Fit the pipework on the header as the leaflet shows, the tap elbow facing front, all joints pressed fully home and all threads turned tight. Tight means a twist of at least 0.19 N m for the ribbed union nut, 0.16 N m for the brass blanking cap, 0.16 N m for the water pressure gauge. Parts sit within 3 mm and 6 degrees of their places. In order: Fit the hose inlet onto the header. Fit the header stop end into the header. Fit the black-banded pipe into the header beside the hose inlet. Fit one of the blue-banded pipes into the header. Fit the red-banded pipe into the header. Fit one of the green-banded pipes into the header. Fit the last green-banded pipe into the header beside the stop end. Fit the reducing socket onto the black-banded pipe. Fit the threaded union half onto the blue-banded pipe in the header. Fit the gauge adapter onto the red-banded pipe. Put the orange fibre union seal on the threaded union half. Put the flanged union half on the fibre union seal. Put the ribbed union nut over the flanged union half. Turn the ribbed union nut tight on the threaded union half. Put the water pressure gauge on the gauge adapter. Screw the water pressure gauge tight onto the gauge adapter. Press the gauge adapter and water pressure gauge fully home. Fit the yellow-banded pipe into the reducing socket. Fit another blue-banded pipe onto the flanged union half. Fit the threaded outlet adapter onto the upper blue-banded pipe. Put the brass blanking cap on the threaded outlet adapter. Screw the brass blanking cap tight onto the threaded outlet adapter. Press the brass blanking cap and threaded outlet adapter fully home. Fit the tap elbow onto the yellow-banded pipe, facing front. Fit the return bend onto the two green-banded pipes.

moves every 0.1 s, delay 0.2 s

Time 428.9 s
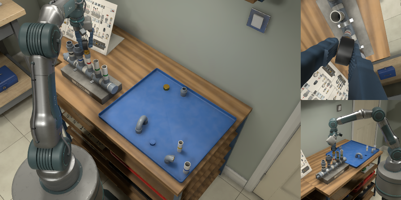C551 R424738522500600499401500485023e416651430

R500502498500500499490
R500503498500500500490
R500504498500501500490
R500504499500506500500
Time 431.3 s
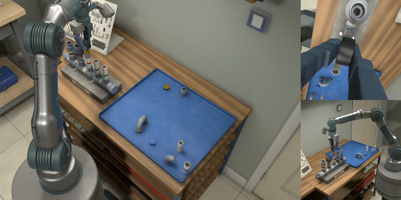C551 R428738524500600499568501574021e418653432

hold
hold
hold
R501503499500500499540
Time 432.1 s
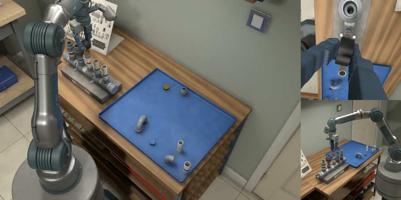C551 R429739525500600498576501565045e419653433

R501497505500485500500
R495498503500474500500
R493499503500465500500
R490499503501456500500
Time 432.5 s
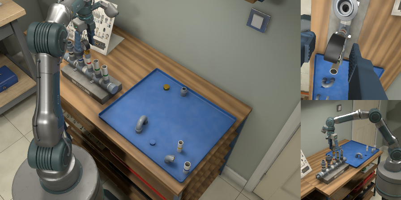C551 R431738528500600499562501579065e419655436

R488499502501449500500
R486498500500445500500
R486498498500444500500
R487499496500444501500
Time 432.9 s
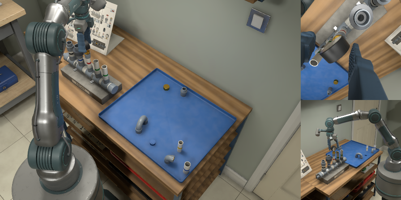C551 R426738529501600499499501600065e417655436

R488499493500444501500
R490498490500445501500
R490498488500445500500
R493498486500444500500
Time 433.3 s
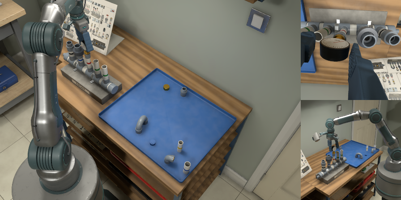C551 R421738527501600499429502570065e415654434

R495499486500444501500
R499498485500444501500
R501499485500446501500
R502498486500451500500
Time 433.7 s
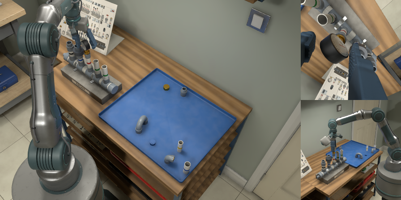C551 R419738522501600500400501499065e415651430

R503499488499459500500
R504498492499469500500
R504499495500478500465
R508499501500488500500
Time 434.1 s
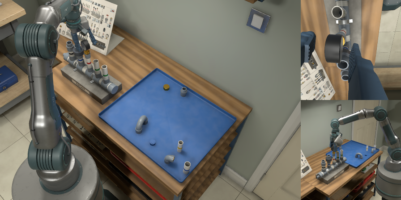C551 R420738518500600500418500443065e415649426

R511499506
R509499506
R504499502
hold
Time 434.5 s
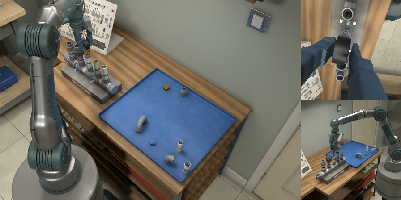C551 R424738519500600499424500435030e416650427

hold
hold
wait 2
R499504497500500500506
R498511497500500500509
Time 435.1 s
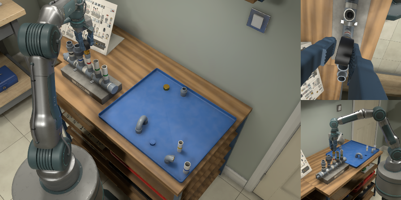C551 R424738520500600499424500435030e416650428

R497522496
R498528497
R499526497
R500517499
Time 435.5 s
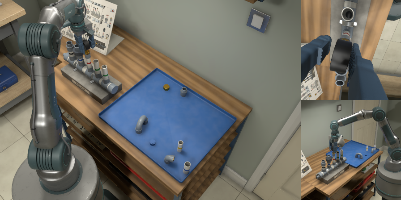C551 R423744519501600499424500435039e416650429

R500507499
hold
hold
hold
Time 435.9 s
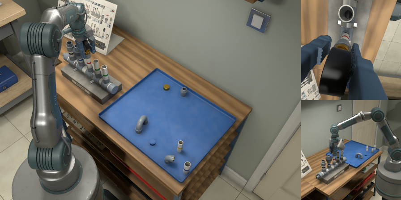C551 R423751519500600499424500435039e416652431

R501498498500500500494
hold
R501498499500500500492
R501498500
R501498500501500500497
hold
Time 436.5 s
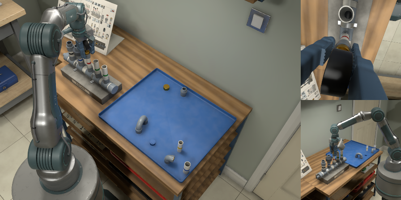C551 R423751519500600499424500435032e416652431

hold
hold
R500498499500500500490
R500498498500500500490
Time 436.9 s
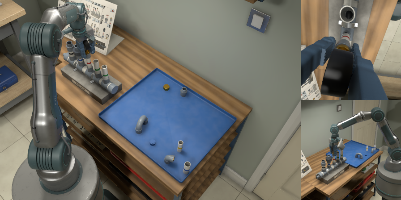C551 R423751519500600500424500435031e416652431

R500498498500500500490
hold
R500499499
R500502499
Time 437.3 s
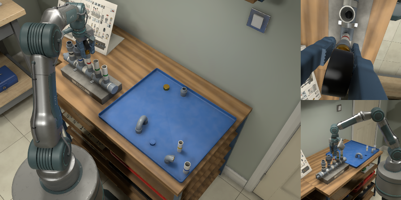C551 R423751519500600499424500435030e416652431

R500504499
R500507499
R500508499
R500508499
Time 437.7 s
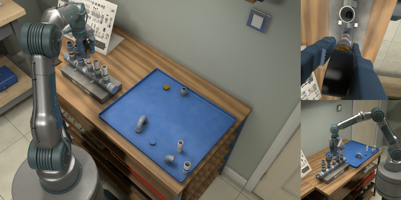C551 R423751519501600500424500435030e416652431

hold
hold
R500505499
R500503499499500500508
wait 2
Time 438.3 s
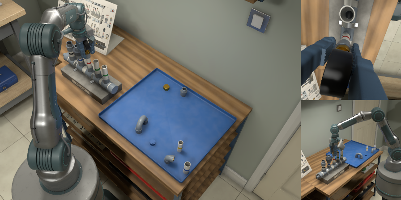C551 R423751519501600500424501435030e416652431

R501502499
R501501499
hold
R500501498500500501510
R500500498500500500507
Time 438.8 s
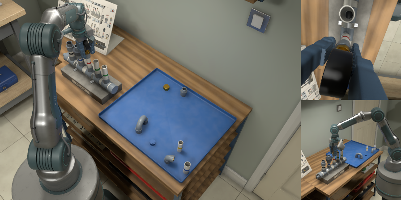C551 R423751519501600499424500435031e416652431

R500499497500500500496
R499497498
R500496498
hold
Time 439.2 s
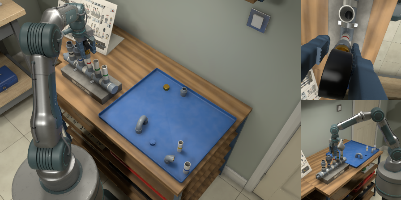C551 R423751519501600499424500435037e416652431

R500498498
hold
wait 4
R500499500501507499500
R499499501502515498500
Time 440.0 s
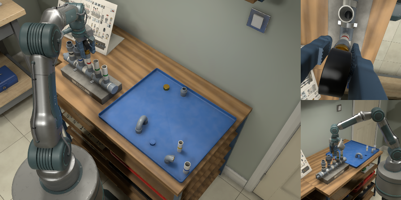C551 R423751519501600499424500435037e416652431

R498498501502522497500
R498498502502524496500
R499498502502523496500
R500499502502519497496
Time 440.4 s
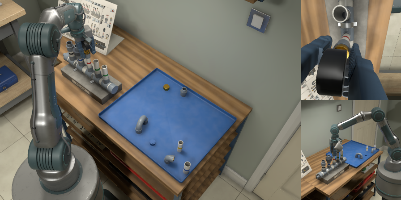C551 R422751520505600501410505457037e415651431

R501499500501512498500
R501499499501505499492
R501498499
R501499499500499500490
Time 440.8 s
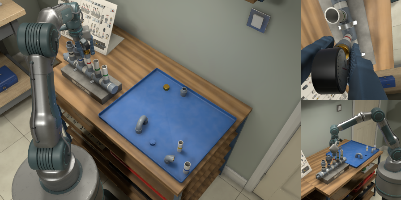C551 R423751521509600501404509475031e414652431

R501499499500499500490
R501500498500500500490
R500501498
R500502498
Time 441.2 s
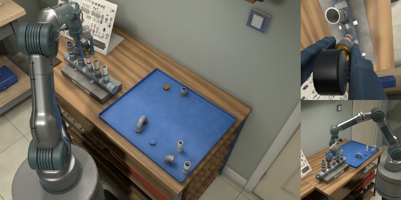C551 R423751521508600502404509474030e414652431

R500502498499500502500
R500502498499500504500
R500502498498500505500
R499502498498500506500
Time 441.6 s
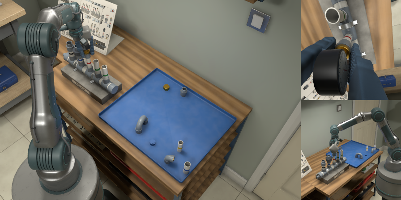C551 R423751521506600501404506475030e415652431

R499503498498500507500
R498503498498500508500
R498503498497500509500
R497503497497501509500
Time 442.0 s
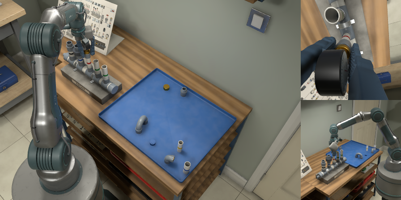C551 R423751521500600500404500474030e416653432

R497503497498501508500
R497503497498501508500
hold
R497503497498501507500
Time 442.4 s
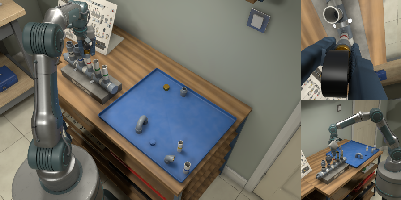C551 R422751521494600498404494473030e418653433

hold
hold
R498503497500501503500
R499503497501501499500
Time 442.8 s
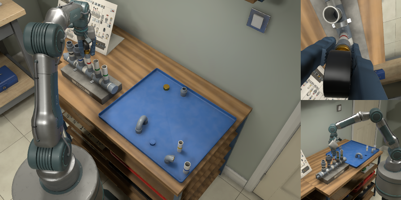C551 R422751521493600497404493473030e418654434

R500503498501501496500
R501502498501501494507
hold
R500500498501501498510
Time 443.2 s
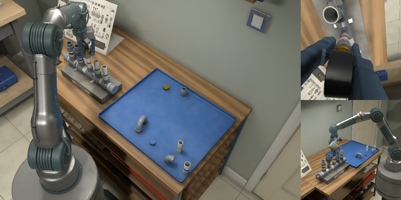C551 R422751521499600499404498474030e416653433

R500499498500501500507
R499498498500500500500
R499497498
hold
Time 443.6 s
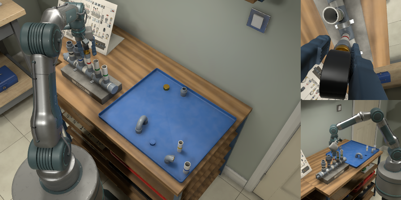C551 R422751521500600499403500474040e416653432

R500497499
R500498499
hold
hold
hold
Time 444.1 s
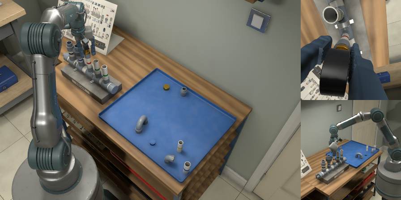C551 R422751521500600499403500474037e416652432

hold
R500498499501505498500
R500498500501509497500
R500499500501513496500
R500499501500514496500
R500499501500514496500
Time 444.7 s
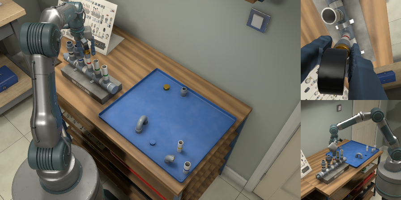C551 R422751521504600500401504485037e415652432

R500498501500512496496
R501498499501507498500
R501498499501502499494
R502499498
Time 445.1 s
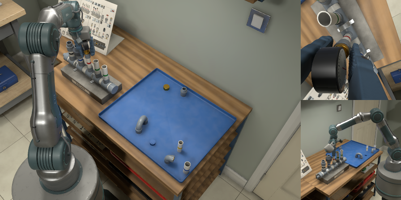C551 R422751522509600499400509501033e414653433

R501499498500500500490
R501499498500500500490
R501500498500500500490
R501501498
